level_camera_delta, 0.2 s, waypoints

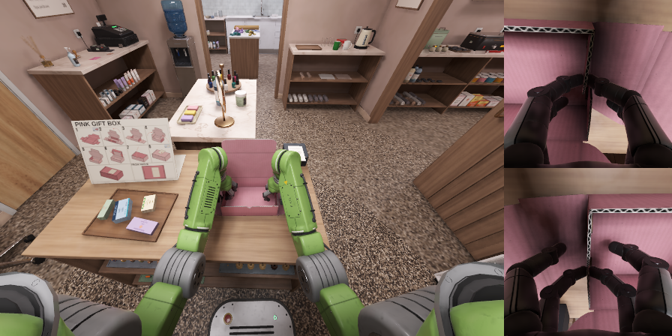R 107 619 419, 0 98 19, -100 0 -3, 55, tips 19 -36 147, 18 35 146, -18 6 143, -18 -7 143. L -124 618 423, 0 99 16, -100 0 -1, 0, tips 19 2 144, 18 -12 146, -18 -37 147, -18 36 147. Base. Camera 664, 0 73 69, 100 0 0

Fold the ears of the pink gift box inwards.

R501503500499500500501t500500500i500500500m500488494r500513494 L500502501501500500500t500493497i500510496m500500500r500500500 B500500500
